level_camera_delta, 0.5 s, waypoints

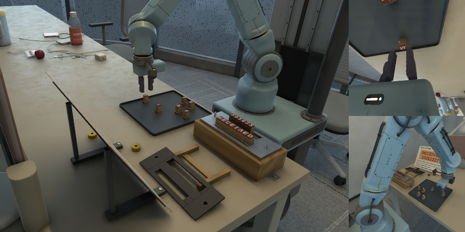R -87 398 889, 1 100 0, -81 1 -59, 23. Camera 1211, 2 49 87, 100 -5 0

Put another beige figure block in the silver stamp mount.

R503532501500500500500
